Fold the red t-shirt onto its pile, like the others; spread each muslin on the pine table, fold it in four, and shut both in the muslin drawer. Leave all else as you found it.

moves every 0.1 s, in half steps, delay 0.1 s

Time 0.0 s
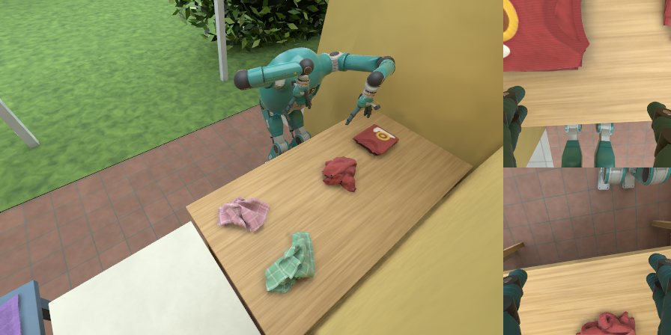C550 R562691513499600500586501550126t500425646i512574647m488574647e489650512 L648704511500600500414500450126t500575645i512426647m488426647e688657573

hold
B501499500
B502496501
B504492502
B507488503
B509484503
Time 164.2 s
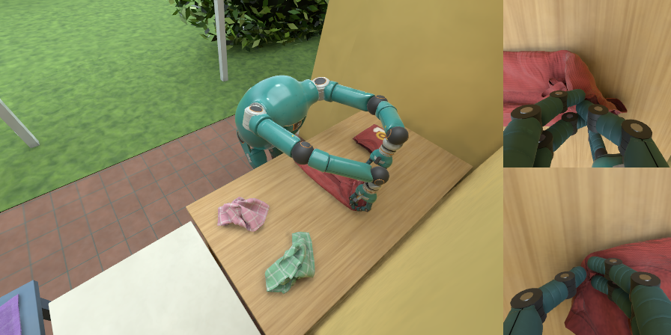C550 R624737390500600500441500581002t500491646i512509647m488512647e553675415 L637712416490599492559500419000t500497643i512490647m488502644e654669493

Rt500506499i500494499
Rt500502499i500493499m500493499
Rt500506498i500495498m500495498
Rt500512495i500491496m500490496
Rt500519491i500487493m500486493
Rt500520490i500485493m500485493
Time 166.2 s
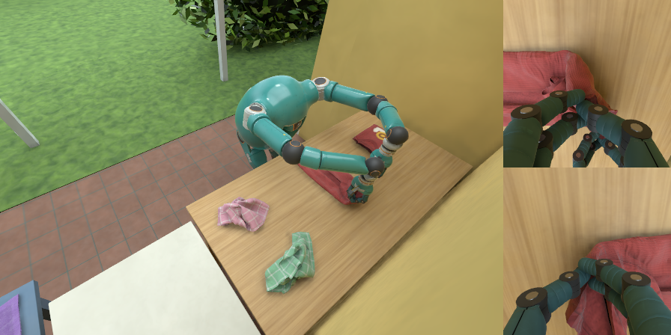C550 R617725394505600504441500581000t500495646i512499645m488508647e541667409 L637712416490599492559500419000t500497643i512490647m488502644e654669493

R483470508503500495500
R483470508
R481470509504500497500 L500500502
R483470510503500495500
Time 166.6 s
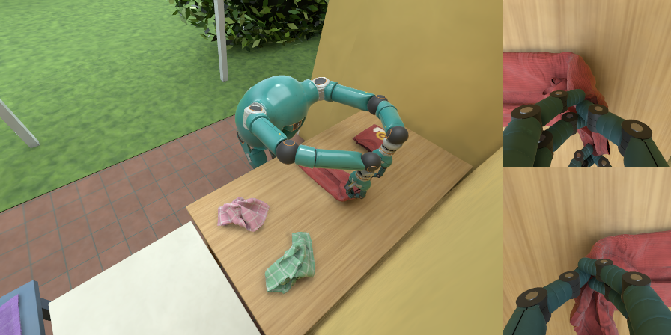C550 R613718395508599506441500581000t500495646i512499645m488508647e535664406 L637712417490599492559500419000t500497643i512490647m488502644e654669493

R489480506
hold
hold
R500500500
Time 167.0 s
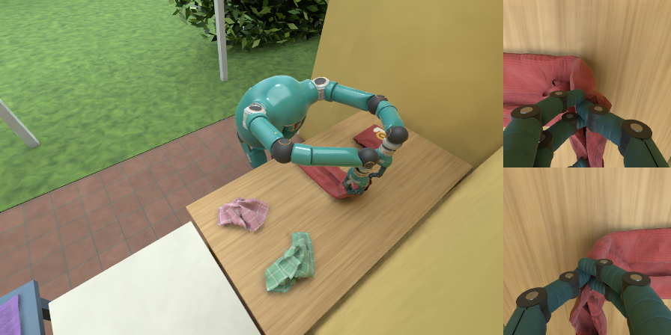C550 R611714397510599507441500581000t500495646i512499645m488508647e531662405 L637712417490599492559500419000t500497643i512490647m488502644e654669493

hold
hold
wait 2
R488486516 L490488516
R478472531498500498500 L480474533498500498500
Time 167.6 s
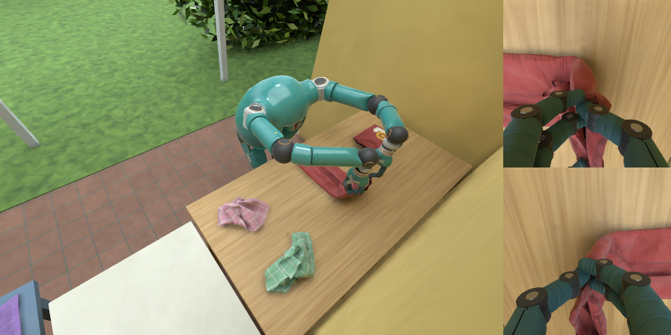C550 R610714397510599507441500581000t500495646i512499645m488508647e531662405 L637712417490599492559500419000t500497643i512490647m488502644e654669493

R473466538 L477468540
R473472538 L477472540
R473476538500500500500e468474500 L477476538498500500500
R473476538498500498500e470476500 L477478538
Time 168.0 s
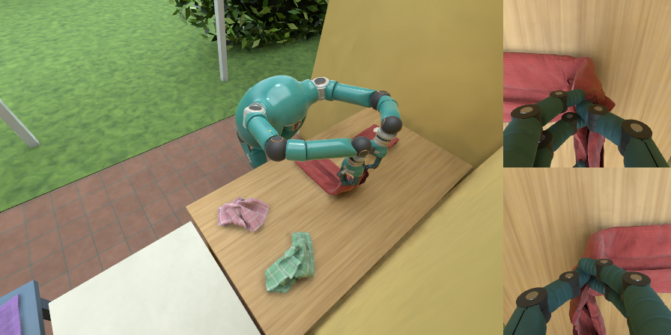C550 R605707405511599506441502581000t500495646i512499645m488508647e525658404 L632706425491599491559498419000t500497643i512490647m488502644e658666498

R473480538e472482500 L475482540
R473484538e474488500 L475484540500498498500
R475488538500500500500 L477488540498498498500
R475490538498500498500 L477492540
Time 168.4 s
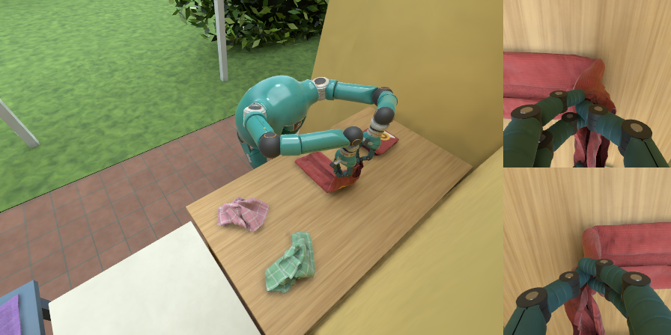C550 R599703413512599505441503581000t500495646i512499645m488508647e518654404 L627702434493599489560496420000t500497643i512490647m488502644e662664504

R473494538 L477496540
R473498540 L475500540
R473502540502500500500 L473502540
R475506540504500501500 L473504540502500502500
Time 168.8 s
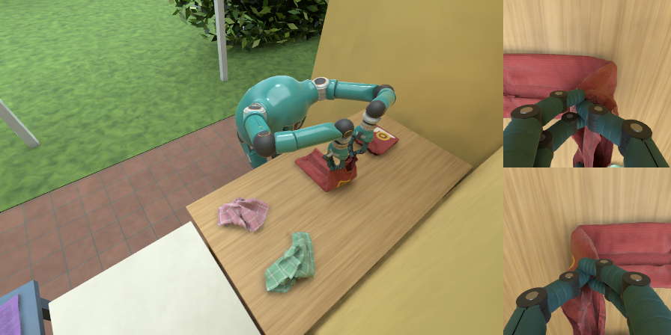C550 R593702422513599503442505581000t500495646i512499645m488508647e513652404 L621701442492599489560495420000t500497643i512490647m488502644e664663508

R473508540 L474508542503502504500
R474510542504498501500 L474510542
R473512540 L474512542
R473514540 L472514542503500504500
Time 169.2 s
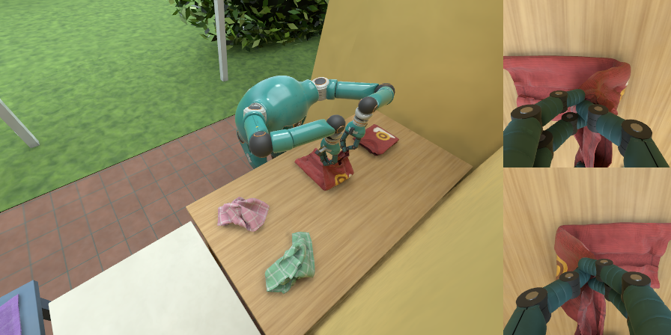C550 R587704430513599506441503581000t500495646i512499645m488508647e509652404 L615703451491599489559497419000t500497643i512490647m488502644e667663512

R473516540502500502500 L473516540
R475516540504500501500e490496501 L475516540
R475516538e488496502 L475516540502500502500
R475518536504500501500e490500499 L475518538503500504500
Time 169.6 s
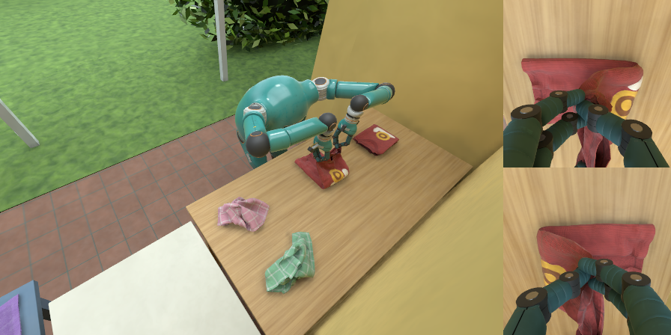C550 R581707439512599508441501581000t500495646i512499645m488508647e506652404 L609706460490599490559498419000t500497643i512490647m488502644e668664515

R476520534 L475522536
R480522531502500502500 L478522533502500502500
R480526533502498502500 L478526533504502501500
R480530531504498501500 L480530531505502503500
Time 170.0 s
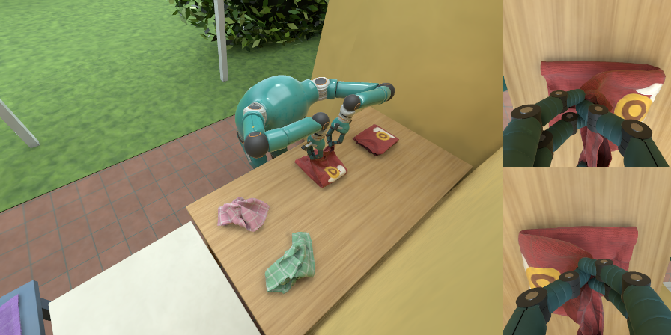C550 R576712446511599509441499581000t500495646i512499645m488508647e505653403 L604711468488599492559501419000t500497643i512490647m488502644e669665516

R480532529504500501500 L480534531e505510505
R482536529 L480536529502500502500e505508503
R482536529502500502500 L480538529502500502500
R482536527503498504500 L482540529504500501500
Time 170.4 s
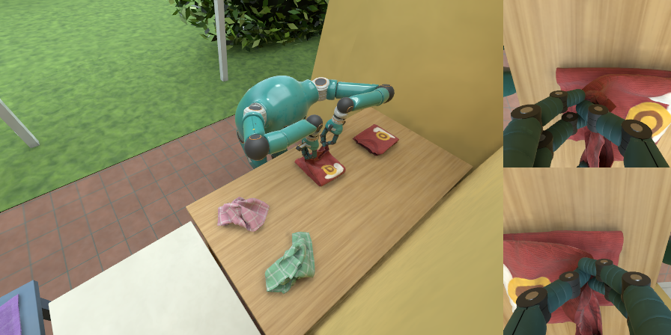C550 R572719453510599511441497580000t500495646i512499645m488508647e505655403 L599718474486599494559503419000t500497643i512490647m488502644e670668517

R484538527 L484540527
R485538526502500500500e510510497 L483538525500500502500
R483540525e510510499 L483540525
R485538522 L485538522
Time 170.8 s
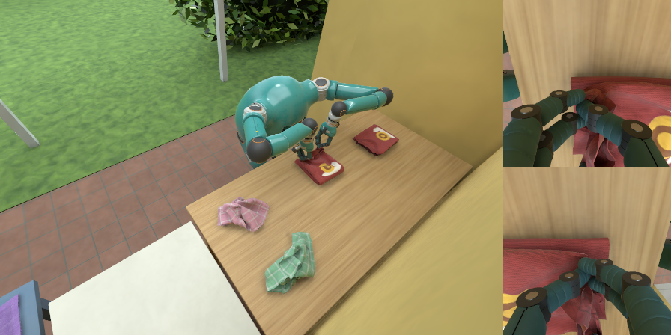C550 R568727459509599513440495580000t500495646i512499645m488508647e507658402 L595727480485599495559505419000t500497643i512490647m488502644e670672516

R492522513 L492524513
R497508505
hold
hold
hold
